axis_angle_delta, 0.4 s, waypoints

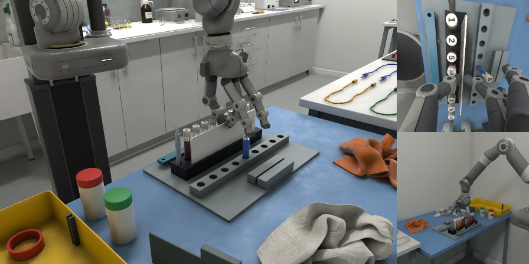R 573 235 116, 11 3 -99, 98 18 11, 2, tips 0 -14 176, 30 95 176, 0 11 178, -30 95 176. Camera 1157 -250 435, -75 51 -42, 57 82 -2

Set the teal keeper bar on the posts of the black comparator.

position: -0.6 0.0 3.5; gripper: 1.3; thumb: 0.0 -0.5 0.0; index: 0.0 2.0 -1.1; middle: 0.0 0.6 0.0; ring: 0.0 2.1 -1.2
